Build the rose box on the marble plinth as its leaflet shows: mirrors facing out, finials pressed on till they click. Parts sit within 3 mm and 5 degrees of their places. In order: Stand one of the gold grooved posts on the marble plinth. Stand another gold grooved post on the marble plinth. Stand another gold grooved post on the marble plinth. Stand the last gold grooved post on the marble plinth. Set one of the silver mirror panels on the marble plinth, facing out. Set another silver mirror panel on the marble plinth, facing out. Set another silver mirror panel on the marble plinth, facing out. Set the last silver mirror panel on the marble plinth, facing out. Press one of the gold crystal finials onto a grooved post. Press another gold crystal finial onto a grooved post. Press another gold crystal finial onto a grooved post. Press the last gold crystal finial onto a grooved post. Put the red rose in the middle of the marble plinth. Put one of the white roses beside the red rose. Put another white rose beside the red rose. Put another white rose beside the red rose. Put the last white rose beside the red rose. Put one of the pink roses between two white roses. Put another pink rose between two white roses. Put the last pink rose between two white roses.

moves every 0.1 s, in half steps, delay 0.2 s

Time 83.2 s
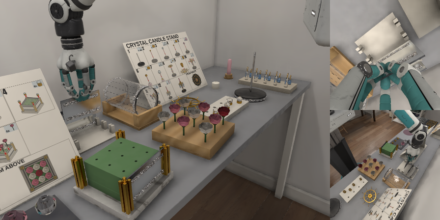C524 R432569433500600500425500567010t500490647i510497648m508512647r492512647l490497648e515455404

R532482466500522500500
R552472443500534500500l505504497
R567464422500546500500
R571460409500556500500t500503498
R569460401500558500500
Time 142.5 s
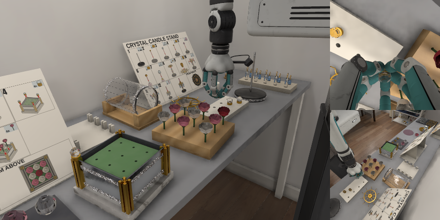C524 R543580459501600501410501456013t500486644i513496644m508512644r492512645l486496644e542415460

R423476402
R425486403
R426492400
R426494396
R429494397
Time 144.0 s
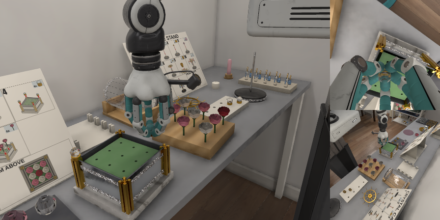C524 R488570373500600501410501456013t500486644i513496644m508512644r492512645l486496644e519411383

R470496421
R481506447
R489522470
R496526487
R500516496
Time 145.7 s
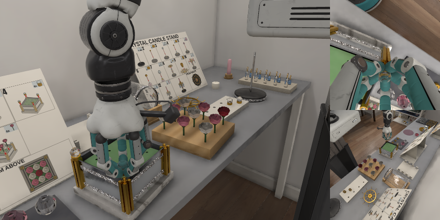C524 R477574347500600500410500456013t500486644i513496644m508512644r492512645l486496644e517420368

R503520501i471512476
R503518501
R501516502
R503514501
R504504503
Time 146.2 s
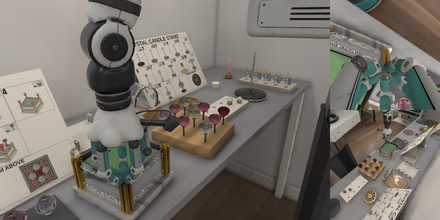C524 R477579347500600500410500456013t500486644i513496644m508512644r492512645l486496644e515423367

R504498503
R503492501
R503488501t499523484r518469471
R504488503
R504494503
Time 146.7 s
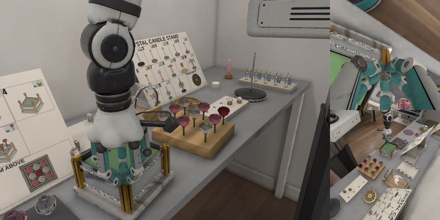C524 R477579347500600500410500456013t500486644i513496644m508512644r492512644l486496644e515424367

hold
hold
R503502501t500512493i484506490m490485489r510483487l518506488
R503508501t500499500i499500500m500499500r500499500l501500500
Ri501500500m500501500r500501500l499500500
hold
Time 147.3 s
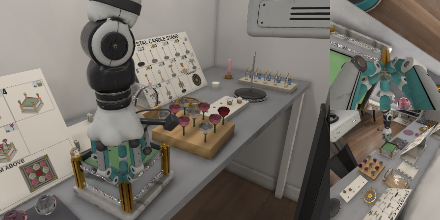C524 R477578347500600500410500456014t500485645i513496645m508512645r491512645l485495645e515423368

Rt500500499m500500499r500500499l500500499
Ri500500499m500500499r500500499l500500499
Rt500495500i505499500m503504500r497503500l496499500
Rt500491501i510497501m506507501r495507501l493497501
Ri510497501m506507501r494507501l493497501
Rt500496501i506498501m504505501r497505501l495498501
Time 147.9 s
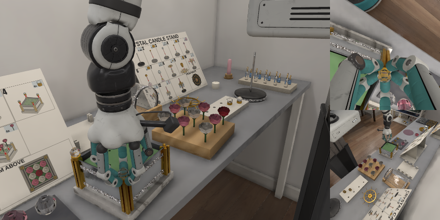C524 R477579347500600500410500456022t500480645i517495645m510515645r489516645l481494645e515424367

Rt500499501i502499501m502502501r499502501
hold
R503494501
R503468501
R504440503t500501500i499500500r501499500l500500501
R506436513t500502499i497501499m498497499r502497499l503501499
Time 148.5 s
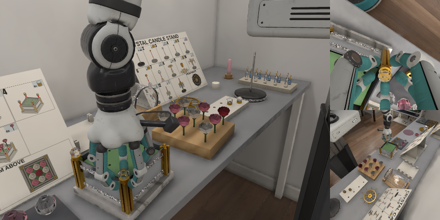C524 R477579347500600500410500456036t500474646i525492646m515521646r485521646l475492646e515424367

R511448528500498500500t500507497i490503496m494492496r506491496l510503496
R523472556500496500500t500501500i499501500m499499500r501499500l502501500
R534490586500494500500t500504499i494502498m497496498r503495498l506502498
R544502608500490500500t500496502i505499502m503504502r497504502l495499502
R550506618500488500500
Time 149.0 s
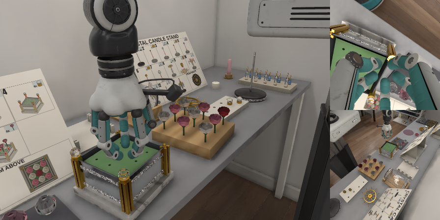C524 R479566353500600500411500454025t500479645i519494644m512517644r489516644l481494644e521412374

R555508625500488500500
R556506626500488500500i502499501l498499501
R560508626502488499500
R564508625503488501500
R567508623503490501500
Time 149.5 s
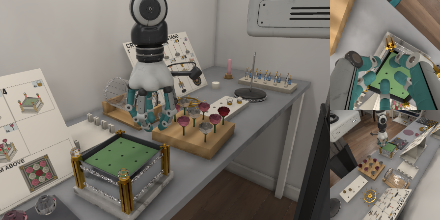C524 R492568385500600499416499445034t500475647i523493646m515520646r486520646l477493646e521407391

R569508622502490499500
R570508619500488500500
R570506615500488500500
R568504611500488500500
R565502609500488500500
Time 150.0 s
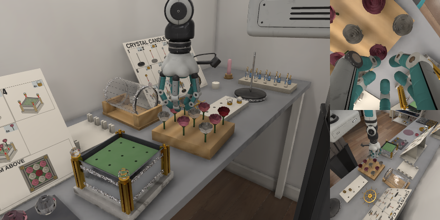C524 R510571417500600500423500437034t500475647i524492647m515520646r486520646l476492647e521407415

R568502607502490499500
R570502606504490498500
R575504606504488498500
R577506607502488499500
R582510607502490499500
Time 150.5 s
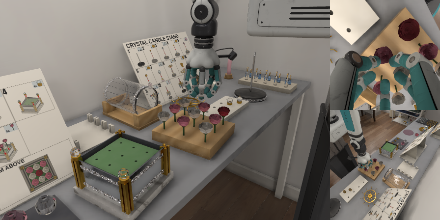C524 R530573446500600499430499429034t500475647i524492647m515520646r486520646l476492647e533409444

R586514607502490499500
R585512601502488499500
R577508592502490499500
R561510579502492499500
R545524560500494500500
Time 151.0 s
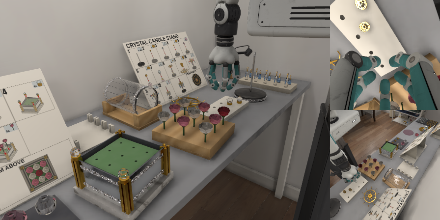C524 R553577472500600499438499422034t500475647i524492647m515520646r486520646l476492647e556413465

R527532540
R510526520
R502514508
hold
hold
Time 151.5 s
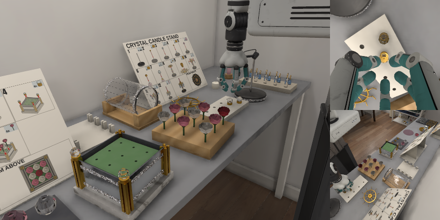C524 R564584485500600500441500419034t500475647i524492647m515520646r486520646l476492647e566421474

hold
hold
R499500498
R498500496
hold
hold
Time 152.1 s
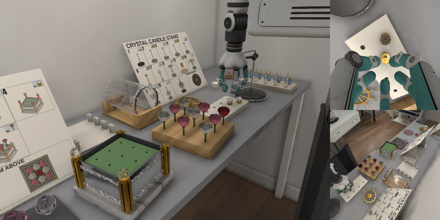C524 R564585486500600500441500419034t500475647i524492647m515520646r486520646l476492647e566421475

hold
R501508497
R502518499
R502520499
R502520499
R502520499
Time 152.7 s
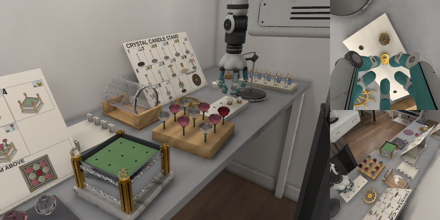C524 R564587485500600500441500419034t500475647i524492647m515520646r486520646l476492647e566423476

R502520499
R502520499
R502524499
R501528497
R501524497
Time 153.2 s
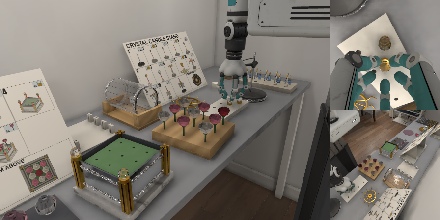C524 R564593486500600500441500419034t500475647i524492647m515520646r486520646l476492647e565429479

R500516500
R499508498
R501502497
hold
Rt500502500i498501500m499499500r501499500l502501500
